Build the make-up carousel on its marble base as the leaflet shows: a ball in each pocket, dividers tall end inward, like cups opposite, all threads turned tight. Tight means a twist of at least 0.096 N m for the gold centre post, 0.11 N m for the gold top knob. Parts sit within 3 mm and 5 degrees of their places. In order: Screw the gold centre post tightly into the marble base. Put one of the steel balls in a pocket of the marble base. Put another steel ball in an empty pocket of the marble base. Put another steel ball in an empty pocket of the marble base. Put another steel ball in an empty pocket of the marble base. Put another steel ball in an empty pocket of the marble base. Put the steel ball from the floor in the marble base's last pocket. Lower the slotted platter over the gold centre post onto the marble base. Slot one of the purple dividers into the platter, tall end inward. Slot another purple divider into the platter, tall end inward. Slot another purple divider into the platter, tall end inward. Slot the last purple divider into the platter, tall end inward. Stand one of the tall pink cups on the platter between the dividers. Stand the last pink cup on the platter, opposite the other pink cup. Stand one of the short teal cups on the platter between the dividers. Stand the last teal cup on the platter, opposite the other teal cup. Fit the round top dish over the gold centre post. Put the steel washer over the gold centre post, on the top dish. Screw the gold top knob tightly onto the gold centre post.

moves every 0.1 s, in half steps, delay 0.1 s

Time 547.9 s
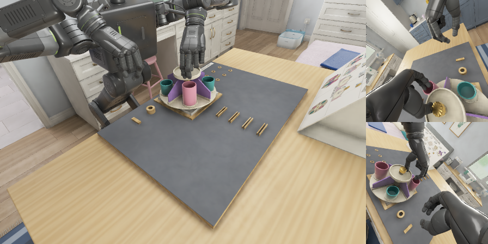C541 R459569383500600500596500473015t515532624i524562625m507562626r490541566l479539559e357543358 L502578401500600500518500598036t510479624i523428625m507428626r490460566l479461559e540537487

L474502516500480500500t507503501
L481504524500480500500t508507502
L496504531501480498500t506511502
L509504531500480500500t502513502
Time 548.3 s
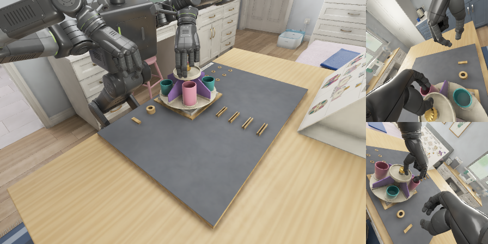C541 R458569383500600500596500473015t515532624i524562625m507562626r490541566l479539559e357543358 L497577402500600499503501600027t516470623i523428625m507428626r490460566l479461559e538533487

L523504525502480501500t498512501
L530504515502480501500t496509500
L534502503501480498500t494505500
L533502492501480498500t493501500
